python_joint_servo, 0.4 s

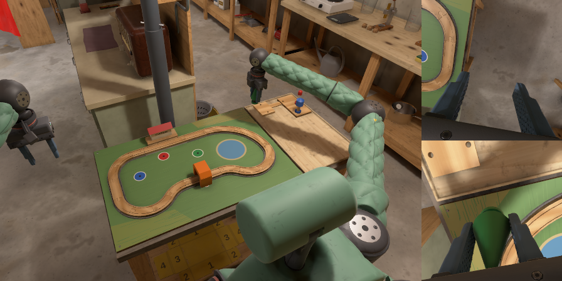R joints 95 52 -83 85 92 -101 -56, 870 -408 154, 0 0 -100, -100 0 0, 41. L joints 149 68 -123 106 116 -106 37, 621 479 364, 0 0 -100, -1 100 0, 54. Torso joints 441. Base. Camera -121 265 965, 67 -29 -68, -41 -91 -2
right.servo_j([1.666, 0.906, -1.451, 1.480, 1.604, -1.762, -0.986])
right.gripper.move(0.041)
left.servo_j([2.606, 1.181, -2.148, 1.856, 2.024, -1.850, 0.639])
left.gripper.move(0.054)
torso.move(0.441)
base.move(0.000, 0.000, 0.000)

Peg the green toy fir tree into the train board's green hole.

right.servo_j([1.657, 0.826, -1.429, 1.624, 1.638, -1.765, -0.759])
right.gripper.move(0.029)
left.servo_j([2.608, 1.179, -2.147, 1.852, 2.026, -1.852, 0.639])
torso.move(0.439)
